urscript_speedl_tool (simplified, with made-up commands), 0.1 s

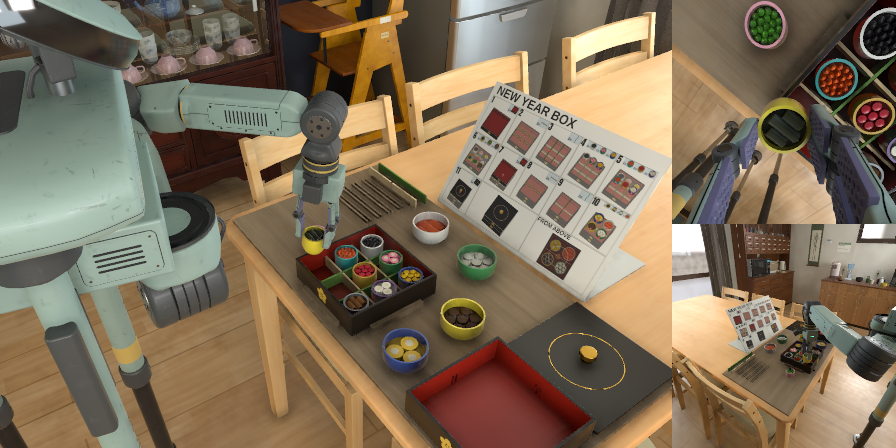R -63 689 895, -12 99 4, 95 12 -28, 45. Base. Camera 1523, -2 60 80, 100 3 0

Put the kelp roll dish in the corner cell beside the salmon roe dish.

speedl(in_tool([-0.031, 0.043, 0.005, 0.10, 0.03, -0.04]), a=5)
rq_move(175)
set_base([0.000, 0.000, 0.00])
